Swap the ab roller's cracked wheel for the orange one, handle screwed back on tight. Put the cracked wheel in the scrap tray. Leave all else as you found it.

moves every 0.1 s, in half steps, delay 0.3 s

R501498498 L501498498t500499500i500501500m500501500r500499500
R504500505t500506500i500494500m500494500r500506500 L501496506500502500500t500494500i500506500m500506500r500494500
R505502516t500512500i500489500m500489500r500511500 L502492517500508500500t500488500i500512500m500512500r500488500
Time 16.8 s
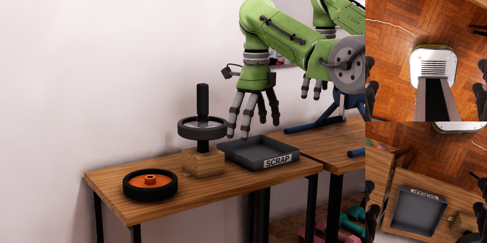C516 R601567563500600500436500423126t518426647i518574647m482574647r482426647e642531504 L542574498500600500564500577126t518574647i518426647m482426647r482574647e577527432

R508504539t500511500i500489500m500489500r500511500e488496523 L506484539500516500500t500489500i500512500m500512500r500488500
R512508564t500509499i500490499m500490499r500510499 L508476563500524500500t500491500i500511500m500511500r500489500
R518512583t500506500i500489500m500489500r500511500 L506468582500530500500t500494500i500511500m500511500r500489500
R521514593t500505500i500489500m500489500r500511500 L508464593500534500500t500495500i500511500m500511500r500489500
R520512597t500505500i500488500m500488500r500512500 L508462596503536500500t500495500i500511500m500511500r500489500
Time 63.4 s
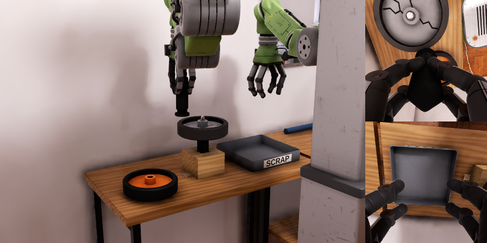C516 R565574596501600500418500443053t518465646i518534646m482534646r482466646e587530524 L498564563500600501534501406002t519509646i518490646m482490646r482509645e508525491

R399502462 L429516427497476500500i502534479m502533479r502468480
R398502463e462494501 L428518426500474500500t498476485i502534479m502533479r502468480
R402506464 L431520426500474500500i502534479m502533479r502468480
R408512466 L432522427499476502500i502534479m502533479r502468480
R424524471 L432522427497476500500i502534479m502533479r502468480
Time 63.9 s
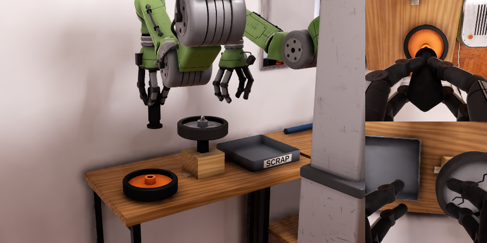C516 R537575586501600500418501443053t518465646i518534646m482534646r482466646e578531522 L478568544500600501554500416002t519509646i518490646m482490646r482509645e502532477

R446532479 L434522428497476500500i502534479m502533479r502468480
R471534488500500503500 L434522428499476502500i502534479m502533479r502468480
R491528496 L434520428499476502500i502534479m502533479r502468480
R501516498 L434520428500476500500i502534479m502533479r502468480
L434520428500476500500t498476486i502534479m502533479r502468480
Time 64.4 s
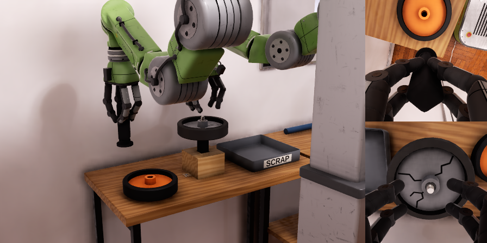C516 R516581579501600500418500443053t518465646i518534646m482534646r482466646e568531523 L459575524500600500572500431002t519509646i518490646m482490646r482509645e498538464

L434520428499476502500i502534479m502533479r502468480
L435518429499476502500i502534479m502533479r502468480
L439518435499478502500i502534479m502533479r502468480
L446516442499480502500i502534479m502533479r502469480
L462510457499486502500i502534479m502533479r502469480
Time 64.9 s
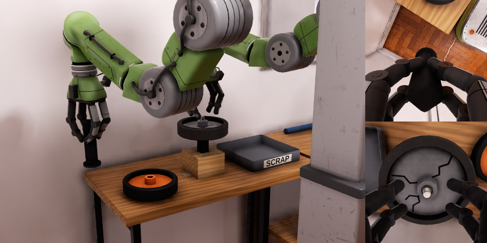C516 R516585579500600500418500443053t518465646i518534646m482534646r482466646e568533522 L441581505501600501586500449002t519509646i518490646m482490646r482509645e495542455

L478504473499492502500i502534479m502533479r502468480
L492502487i502534479m502533479r502468480
Li502534479m502533479r502469480
Li502534479m502533479r502469480
Li502534479m502533479r502469480
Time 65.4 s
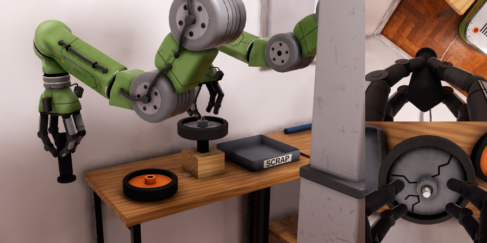C516 R516585579500600500418500443053t518465646i518534646m482534646r482466646e568533522 L429584493500600500592500462002t519509646i518490646m482490646r482509645e491543452

Li502534479m502533479r502469480
Li502534479m502533478r502469480
R503498500 L504498501i502534479m502533478r502469480
R504498501 Li502534480m502533479r502469481
L504498501i502534480m502533479r502469481
R503500500 Li502534480m502533479r502469481
Li502534479m502533479r502469480
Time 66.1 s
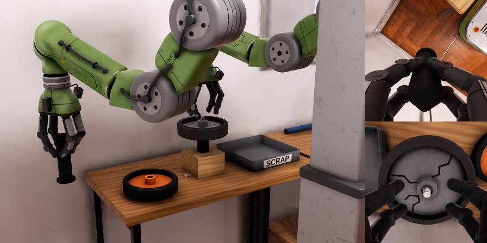C516 R516585579500600500418500443053t518465646i518534646m482534646r482466646e568533522 L429584493500600500592500461002t519509646i518490646m482490646r482509645e491543452

Li502534479m502533479r502469480
R501504498t500505500i500495500m500495500r500505500 Li502534479m502533478r502469480
R498514499 Li502534479m502533478r502469480
R498522499t500505500 Li502534479m502533478r502469480
R498528499t500504500i500495500m500495500r500505500 Li502534480m502533479r502469481
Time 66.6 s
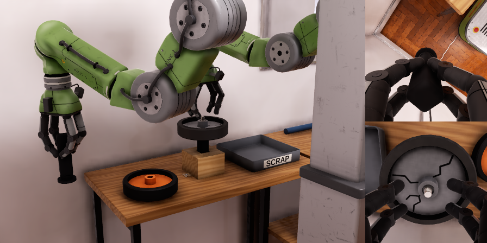C516 R516585579500600500418500443053t518465646i518534646m482534646r482466646e568533523 L430584493500600500592500461002t519509646i518490646m482490646r482509645e491543452

R498528499t500504500r500505500 Li502534480m502533479r502469481
R501524498t500504500i500496500m500496500 Li502534479m502533478r502469480
R503516500t500504500i500496500m500496500r500504500 Li502534479m502533478r502469480
R503506500t500504500i500496500m500496500r500504500 Li502534479m502533478r502469480
Rt500504500i500496500m500496500r500504500 Li502534479m502533478r502469480
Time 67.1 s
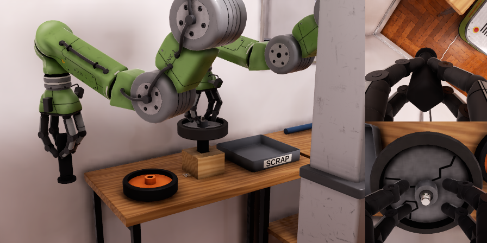C516 R515591579500600500418500443039t518473646i518528646m482528646r482473646e568534523 L430584493500600500592500461002t519509646i518490646m482490646r482509645e491543452

Rt500504500i500496500m500496500r500504500 Li502534479m502533478r502469480
Rt500504500i500496500m500496500r500504500 Li502534479m502533478r502469480
Rt500504500i500496500m500496500r500504500 Li502534479m502533478r502469480
Rt500504500i500496500m500496500r500504500 Li502534479m502533478r502469480
Rt500504500i500496500m500496500r500504500 Li502534479m502533478r502469480
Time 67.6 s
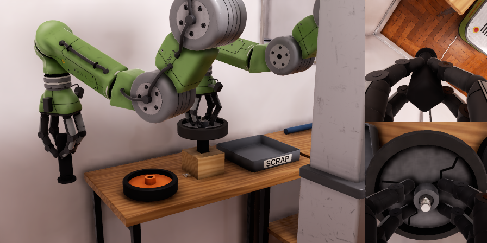C516 R515593579500600500418500443027t518479646i518522646m482522646r482478646e568535522 L430584493500600500592500461002t519509646i518490646m482490646r482509645e491543452

Rt500504500i500496500m500496500r500504500 Li502534479m502533478r502469480
Rt500504500i500496500m500496500r500504500 Li502534479m502533478r502469480
Rt500504500i500496500m500496500r500504500 Li503534479m502533478r502469480
Rt500499500i500496500m500496500r500504500 Li503534479m502533478r503469480
Ri500496500m500495500r500504500 Li503534479m502533478r503469480
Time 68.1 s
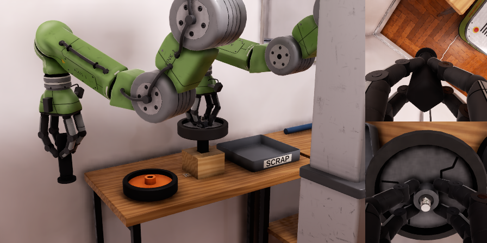C516 R515593579500600500418500443015t518485646i518516646m482516646r482484646e568535522 L430584493500600500592500461002t519509646i518490646m482490646r482509645e491543452

Ri500495500m500495500r500505500 Li503534479m502533478r503469480
Ri500495500m500495500r500505500 Li503534479m503533478r503469480
R503492500i500495500m500494500r500506500 Li503534479m503533478r503469480
R503482500i500494499m500494499r500507499 Li503534479m503533478r503469480
R503464500t500502499i500495498m500496498r500505498 Li503534479m503533478r503469480
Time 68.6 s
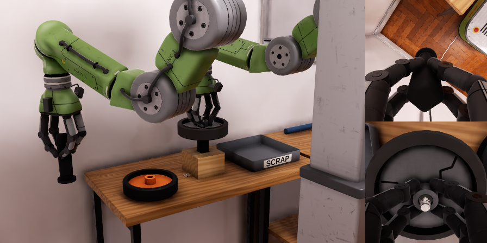C516 R515593579500600500418500443010t519485647i518512647m482511647r482488647e568535522 L430584493500600500592500461002t519509646i518490646m482490646r482509645e491543452

R501444498t500508498i500488495m500489495r500513494 Li503534479m503533478r503469480
R502434497t500512495i500482491m500483491r500519490 Li503534479m503533478r503469480
R501432498t500513495i500480490m500482491r500521489 Li503534479m503533478r503469480
R509440504i500481490 Li503534479m503533478r503469480
R525454514 Li503534479m503533478r503469480
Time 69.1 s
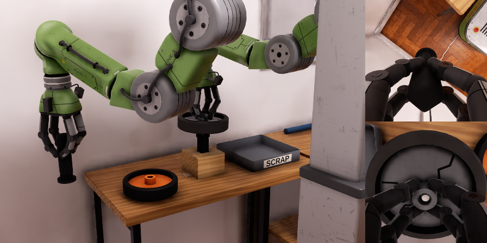C516 R515586579500600500418500443007t519486646i518509647m482507646r482490648e568533523 L430584493500600500592500461002t519509646i518490646m482490646r482509645e491543452

R546472525 Li503534479m503533478r503469480
R567488537 Li503534479m503533478r503469480
R583500547 L503496500i503534479m503533478r503469480
R587506550 Li503534479m503533478r503469480
R589510551 Li503534479m503533478r503469480
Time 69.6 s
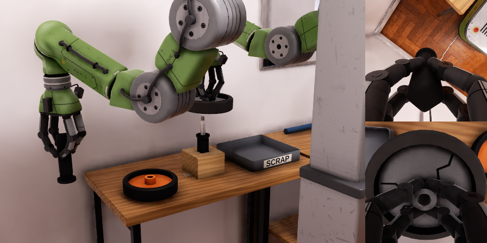C516 R520573582500600500418500443001t520490645i518507646m482504645r482492646e569529524 L430585493500600500592500461002t519509646i518490646m482490646r482509645e491543452

R587510550 Li503534479m503533478r503469480
R586516549 Li503534479m503533478r503469480
R584526548 Li503534479m503533478r503469480
R576540542 Li503534479m503534478r503469480
R565560536 Li503534479m503534478r503469480
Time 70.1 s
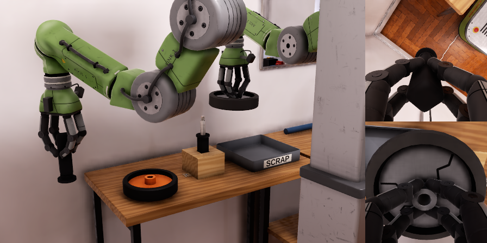C516 R543575596499600500418499443001t520490645i518507646m482504645r482492646e577529529 L430584493500600500592500461002t519509646i518490646m482490646r482509645e491543452

R550576527 Li503534479m503533478r503469480
R532586517 Li503534479m503533478r503469480
R517590508 Li503534479m503534478r503469480
R506586502 Li503534479m503534478r503469480
R500568497 Li503534479m503534478r503469480
